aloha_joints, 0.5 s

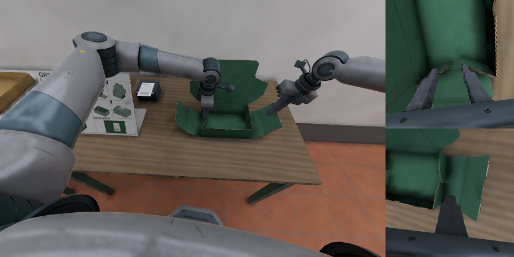R joints 97 53 -106 105 96 -63 44, 611 -261 146, 10 26 -96, 10 -96 -25, 0. L joints 89 18 -103 97 79 -76 -3, 618 26 85, 14 1 -99, -98 -10 -14, 50. Torso joints 702. Base. Head 9 54. Camera 124 11 638, 57 9 -81, 16 -99 0
[1.547, 0.311, -1.799, 1.686, 1.374, -1.323, -0.051, 0.39, 1.687, 0.928, -1.852, 1.835, 1.678, -1.105, 0.775, 0.00, 0.702, 0.000, 0.000, 0.000, 0.158, 0.949]

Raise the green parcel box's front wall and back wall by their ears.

[1.542, 0.309, -1.803, 1.683, 1.373, -1.321, -0.053, 0.39, 1.586, 0.917, -1.784, 1.432, 1.946, -1.244, 0.331, 0.00, 0.702, 0.000, 0.000, 0.000, 0.157, 0.949]
